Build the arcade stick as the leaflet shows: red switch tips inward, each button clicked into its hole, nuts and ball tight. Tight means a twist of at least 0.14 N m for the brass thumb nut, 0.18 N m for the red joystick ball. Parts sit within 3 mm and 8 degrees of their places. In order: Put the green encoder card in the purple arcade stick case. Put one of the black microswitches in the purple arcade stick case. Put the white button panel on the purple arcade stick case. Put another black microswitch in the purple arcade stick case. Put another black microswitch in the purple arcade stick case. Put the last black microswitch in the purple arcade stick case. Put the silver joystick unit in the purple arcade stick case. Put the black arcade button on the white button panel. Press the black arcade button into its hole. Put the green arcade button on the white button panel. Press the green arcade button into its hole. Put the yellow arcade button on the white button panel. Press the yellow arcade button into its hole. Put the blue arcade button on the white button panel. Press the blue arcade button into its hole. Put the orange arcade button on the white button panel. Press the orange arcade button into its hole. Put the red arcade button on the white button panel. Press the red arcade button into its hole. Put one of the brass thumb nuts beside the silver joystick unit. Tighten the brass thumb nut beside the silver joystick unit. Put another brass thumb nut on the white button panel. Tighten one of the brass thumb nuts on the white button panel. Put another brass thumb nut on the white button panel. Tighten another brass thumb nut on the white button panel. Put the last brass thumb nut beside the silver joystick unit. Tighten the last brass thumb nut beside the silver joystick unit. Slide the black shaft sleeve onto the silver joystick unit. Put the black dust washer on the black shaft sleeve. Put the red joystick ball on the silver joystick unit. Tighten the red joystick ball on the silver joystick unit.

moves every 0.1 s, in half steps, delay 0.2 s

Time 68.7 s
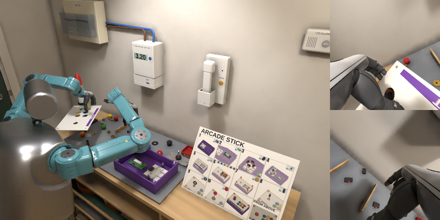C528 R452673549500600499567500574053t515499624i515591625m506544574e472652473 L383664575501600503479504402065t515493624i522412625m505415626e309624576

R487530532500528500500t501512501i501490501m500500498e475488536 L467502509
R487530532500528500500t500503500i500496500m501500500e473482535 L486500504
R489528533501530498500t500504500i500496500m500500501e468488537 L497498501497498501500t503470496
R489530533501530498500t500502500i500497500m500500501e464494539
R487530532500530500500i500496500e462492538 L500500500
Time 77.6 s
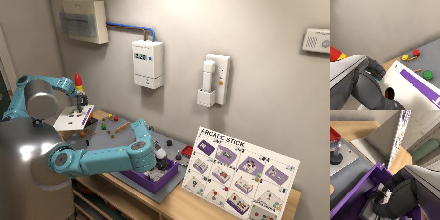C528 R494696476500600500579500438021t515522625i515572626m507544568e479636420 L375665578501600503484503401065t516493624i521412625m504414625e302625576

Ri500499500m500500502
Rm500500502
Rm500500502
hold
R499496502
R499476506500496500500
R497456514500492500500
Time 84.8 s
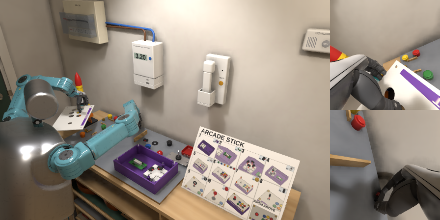C528 R460701585524597500504500600011t515529624i515566625m507544566e457644490 L375665578501600503484503401065t515493625i521412625m504415626e302625576

R515472433500534500500t500506499i501493499
R516480426500538500500t500508498i501492498
R515484428497540501500t501509498i502491498e520464461
R514486430497540501500t501511497i502490497e513462464
R515488428497540501500i502489497m500500499
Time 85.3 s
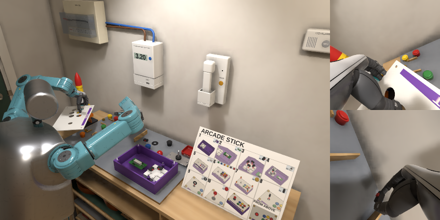C528 R464693566522597492537500593012t515528624i515566626m507545564e464633479 L375665578501600503484503401065t516493625i521412625m504415626e302625576

R515488428500538500500t501513497i501487497
R515488428500538500500
R515490428497540501500
R515492428497540501500t501512497i502487496
R515494428497538501500e508482470
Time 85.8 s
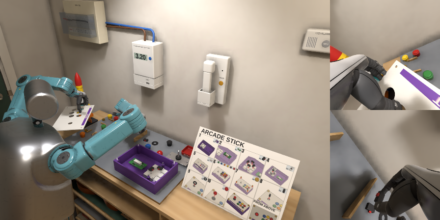C528 R467690549518597485564499577012t515528624i515566626m507545563e468627469 L375665578501600503484503401065t516493625i521412625m504415626e302625576

R517492429497538501500
R515492428498540499500
R515494428498540499500
R516494426497538501500
R516494426497538501500
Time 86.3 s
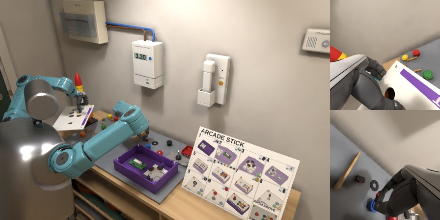C528 R472688529512597480587499549012t515528624i515566626m507545563e470623460 L375665578501600503484503401065t516493625i521412625m504415626e302625576

R515494428499540502500e508492465
R515494428500540500500e506490464
R515496428498538499500
R515500428497538501500
R517502429497538501500
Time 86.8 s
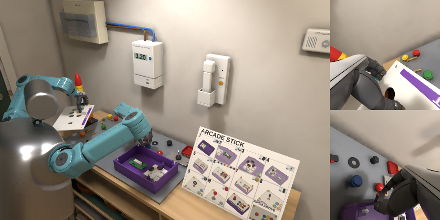C528 R476686510504597477599500515012t515528624i515566626m507545563e473622450 L375665578501600503484503401065t516493625i521412625m504415626e302625576

R518502427498538499500
R516504426500538500500
R516504426500538500500t501511497i502489497
R516506426497540501500t501512497i502488497e506508453
R515506428497540501500
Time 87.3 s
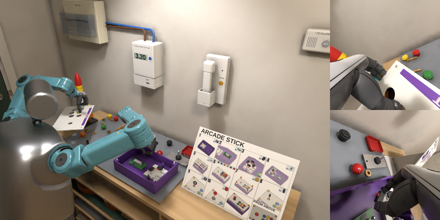C528 R480687490495597477598500480012t515528624i515566626m507545563e477625437 L375665578501600503484503401065t516493625i521412625m504415626e302625576

R515504428498538499500
R516506426498538499500t501511497i501490497
R516512426500538500500t501509498
R513518441500532500500t501508498i501492498e500520454
R509526459497520501500t501507498i501493498
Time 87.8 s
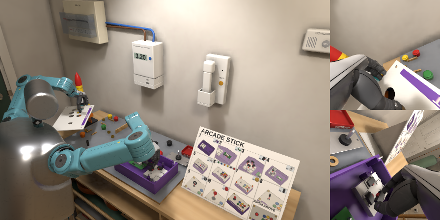C528 R484689470487597480584500446012t515528624i515566625m507545563e478630423 L375665578501600503484503401065t516493625i521412625m504415626e302625576

R503524479498510499500t501506499i501494499m500500501
R502514492500504500500m500500502
R501504498500502500500m500500503
Rt500506499
hold
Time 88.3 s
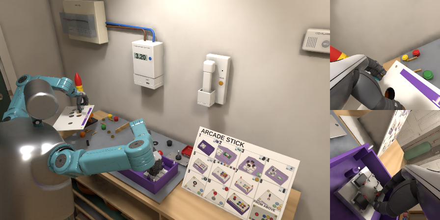C528 R485694465485597481578500437013t515528625i515566626m507544564e478633419 L375665578501600503484503401065t516493625i521412625m504415626e302625576

R500502500
R498506499
R498506499
hold
hold
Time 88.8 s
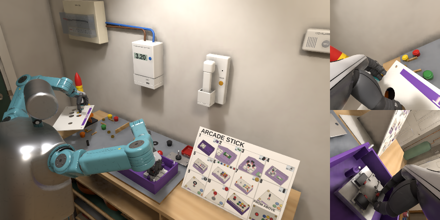C528 R485695465485597481578500437013t515527625i515566626m507545565e478633419 L375665578501600503484503401065t516493625i521412625m504415626e302625576

hold
R499500502
R499502502
R500504500
R500508500
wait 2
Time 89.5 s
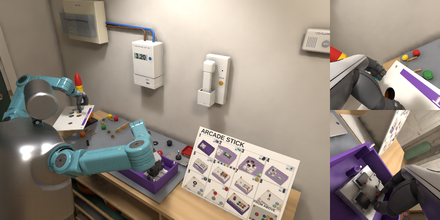C528 R485696465485597481578500437013t515528625i515566626m507545565e478633419 L375665578501600503484503401065t516493625i521412625m504415626e302625576

hold
Rt500503499i500497499
Rt500499500i500499500
Ri500501500
Rt500498500i500502500 Lt501470496
Rt500498500i500502500
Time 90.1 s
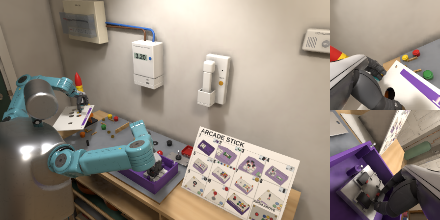C528 R485696465485597481578500437014t515526625i515567626m507545566e478633420 L375665578501600503484503401065t516493625i521412625m504415626e302625576

Rt500497500i500503500
Rt500497500i500504500
Ri500503500
Ri500501500m500499504
Ri500499500m499499505
